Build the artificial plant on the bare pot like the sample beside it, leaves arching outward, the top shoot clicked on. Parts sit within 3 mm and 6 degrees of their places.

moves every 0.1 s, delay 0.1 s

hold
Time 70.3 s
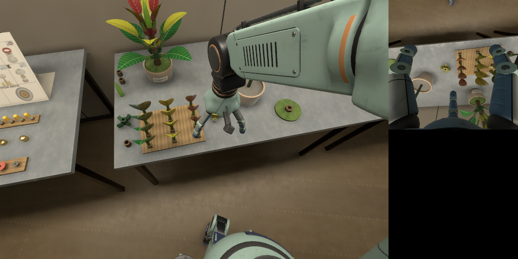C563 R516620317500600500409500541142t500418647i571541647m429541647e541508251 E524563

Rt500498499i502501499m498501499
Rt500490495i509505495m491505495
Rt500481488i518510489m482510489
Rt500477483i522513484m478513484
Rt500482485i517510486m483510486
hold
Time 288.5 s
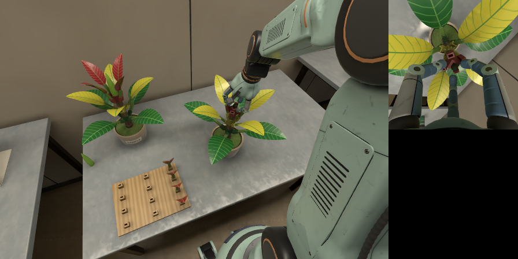C552 R536615366492598520473479594030t500478647i520512647m480512647e542508280 E480553

R460499458493519504500t500504500m505497500
R455509455493522504500t500501499i499499499m502499499
R453514456493523503500t500505498i494496497m506496497
R451521462493522503500t500501500i498499500m501500500
R448528470493522503500t500500501m500500501
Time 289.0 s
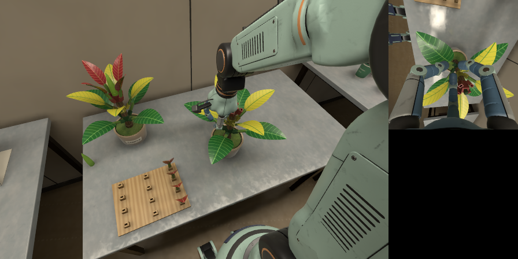C552 R512619343493599511513490599017t500484646i515508645m486508645e539506271 E480553

R449536482494521502500
R449543492495519501500
R451547502497516500500
R454549509498514500500
R457550514499513500500
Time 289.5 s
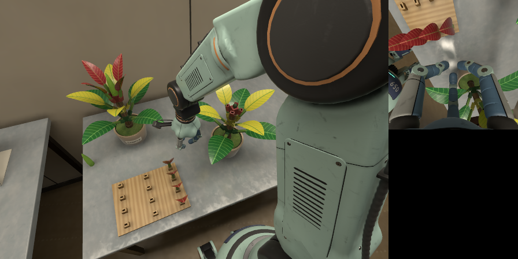C552 R486642340496600506545497589020t500482647i515509647m484509647e522515289 E480553

R459551517499512500500
R462553516498511499500
R467553514497510499500
R478549509496506499500
R490541505495503498500
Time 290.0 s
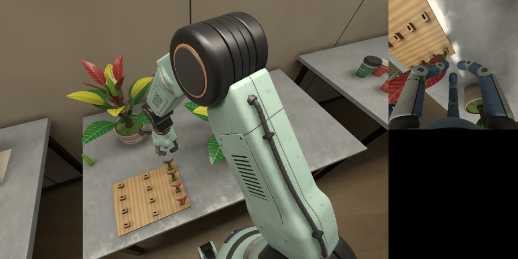C552 R468668347500600500561500580020t500482647i515509647m484509647e503537307 E480553

R497529502496501498500
R499518500497500499500
R500508500
hold
hold
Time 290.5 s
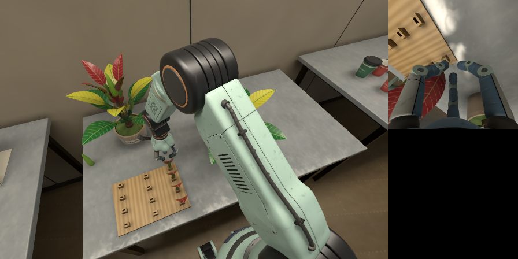C552 R467677348502600495561502579020t500482647i515509647m484509647e499545312 E480553

hold
R500501500
hold
R500500500
hold
R500501500499500500500
R502507497497501500500
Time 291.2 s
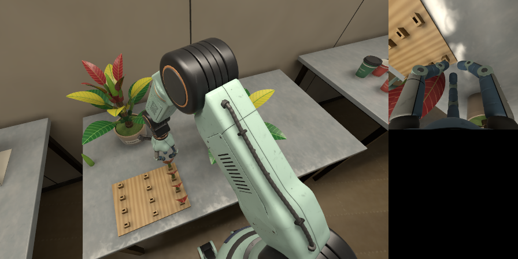C552 R467677348502600495561502579020t500482647i515509647m484509647e499545312 E480553

R503513494495501499500
R503516492494501498500
R504515491493501498500
R504511491494500499500
R503506494496500499500t500505500i496497500m505497500
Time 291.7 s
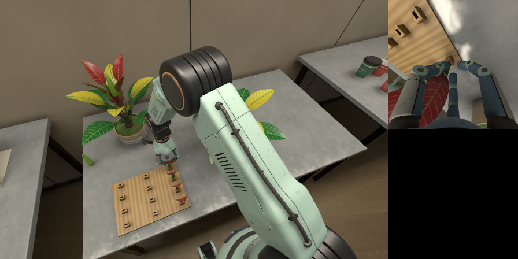C552 R469684343505599485563509577020t500482647i515509647m484509647e498551315 E480553

R501503496498500499500
R500502498t500506500i496497500
R500501499499500500500t500500499i495497500m501499500
R501501499t500500499i495498500m500499499
Ri495498500
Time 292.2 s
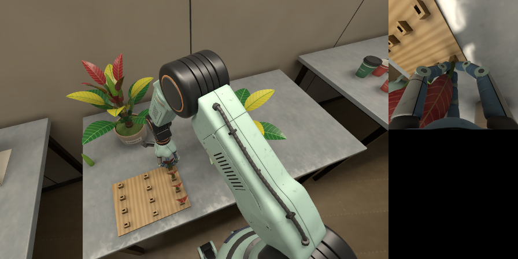C552 R470685342505598482563511577012t500485647i510506647m487508648e498552316 E480553

Ri495497500
R500499500i498499499m501498499
Rt500504498i495497496m506495497
Rt500508496i492495493m511493494
Rt500510495i490494493m513492493
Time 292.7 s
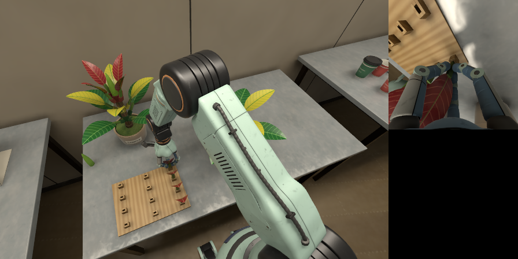C552 R470685342505598482563511577007t500485646i504502645m488508646e498552316 E480553

R500498500i492496495
R501488499t500506498i497498498m507494496
R503475498
R513461497502503500500
R525453496504506500500i496498498
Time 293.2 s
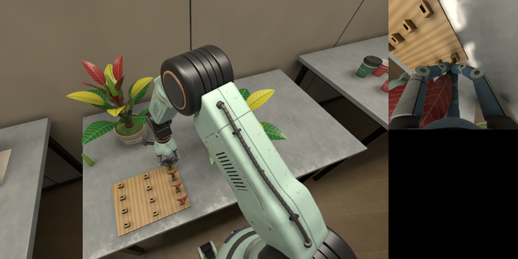C552 R471677341505598482563511577004t500486646i504502644m490508646e502543312 E480553

R533449495505508500500
R537447494505509500500t500507496i494497497m508493495
R539446494505510500500t500508496i493496496m509492494
R539446494505510500500t500509496m510492494
R540447496505510501500t500508496
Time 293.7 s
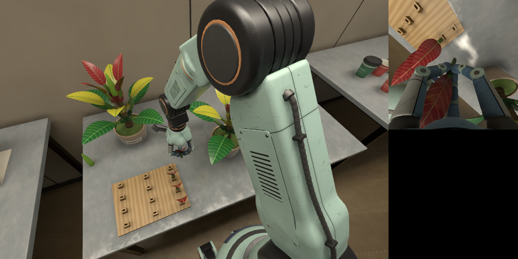C552 R490649338502600492575504566004t500487646i503502644m490507646e521519295 E480553

R540449500505511501500m510492494
R542450506506513500500
R543452512507515499500
R543456519508517499500
R543461526509519500500
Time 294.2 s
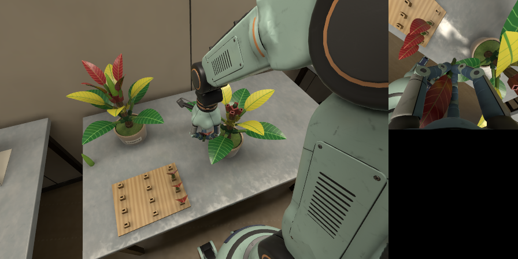C552 R512623341499600504588499547003t500487646i503502644m490507646e538506274 E480553

R542467533509520500500
R539474536509520500500
R532486534508516500500
R525497529507512500500
R514507518504507500500
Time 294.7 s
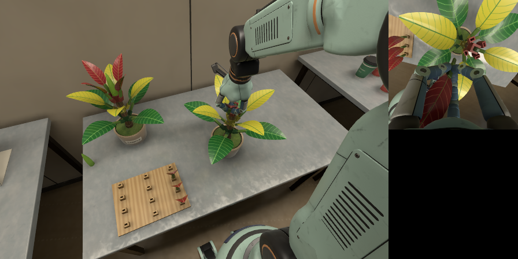C552 R532609358502598519599495515003t500487646i503502644m490507646e541506272 E480553

R506510509t500507496i495497497m507493495
R501507503t500506497i497498498m506493496
Rm506494496
hold
Rt500506497
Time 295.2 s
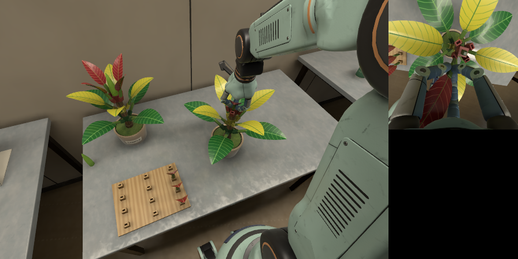C552 R534612362503598522599495511004t500487646i503502644m489507646e541507275 E480553

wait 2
R499502502499500501500
R499504504498500502500
R500505503
R501504501499500501500
R501503499
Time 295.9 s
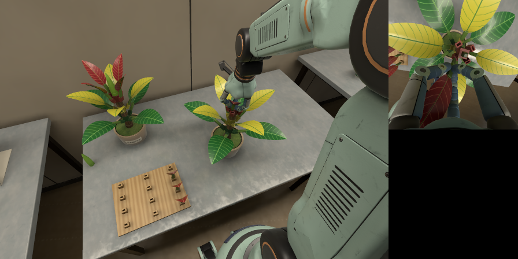C552 R534614363501598520599497511004t500487646i503502644m489507646e541507277 E480553

R501502498
R501502498
R501502499
R501502499
R501501499
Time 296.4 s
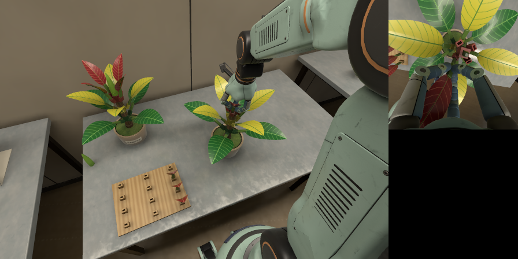C552 R535615362500598520599498511004t500487646i503502644m489507646e541507277 E480553

R501501500
R500502501
hold
hold
hold
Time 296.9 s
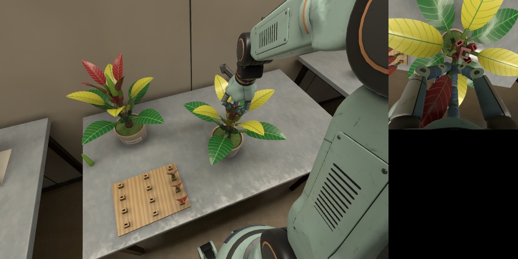C552 R535616362500598519599498511004t500487646i503502644m489507646e541507277 E480553

R500503502499505501500
R501506505498510503500
R501507506497512503500
R501508505497511502500
R500507504498508501500
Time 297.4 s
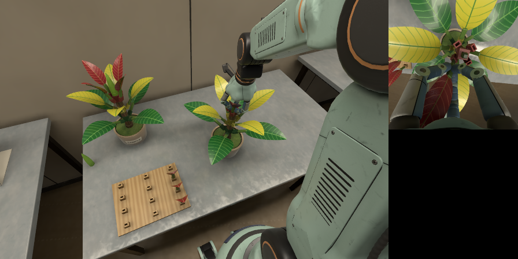C552 R535618364500599516600501497004t500487646i503502644m490507646e540509282 E480553

R500507503498506501500
hold
R500502500t500505498i498499499m504495498
Rt500502500i499500500m501498500
Rt500499500i501501500m499501500
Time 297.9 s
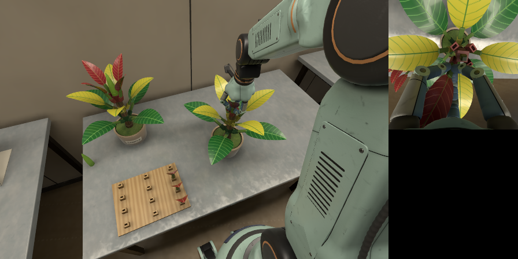C552 R535620365500599514599502489004t500487646i504502644m490507646e540510285 E480553

Rt500497500i503502500m497501500
Rt500496499i503502500m496501499
Ri503502500m497501500
hold
Rt500501500i507504501
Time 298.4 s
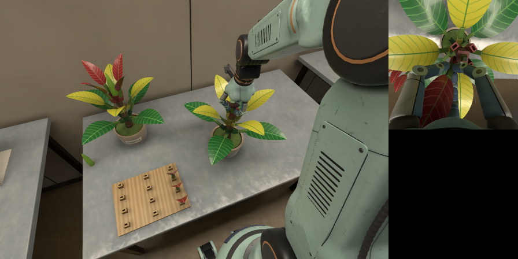C552 R535620365500599514599502490012t500482646i507504644m486509646e540510285 E480553

Rt500501501i507504502m499500501
Rt500500501i507504502
Rm499500501
Ri502502501
hold
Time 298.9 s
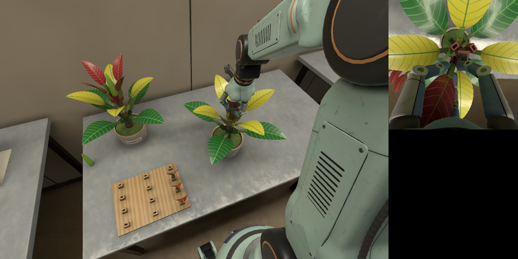C552 R535620365500599514599502490019t500482646i515508646m485510647e540510285 E480553

hold
R504492506
R506483513500499499500
R503477521498494498500
R494476526495486497500
R474485525491475496500
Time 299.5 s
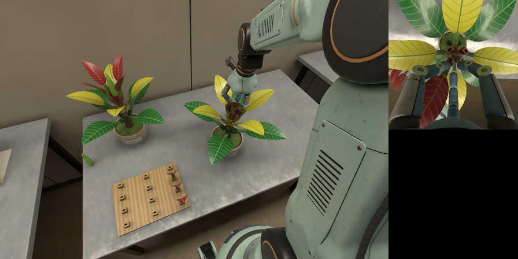C552 R536613372501599512600500496019t500482646i515509647m485510647e540512289 E480553

R455497518488466495500
R443504510487463497500
R439507502488465499500
R439508492490470501500
R439511484492474502500
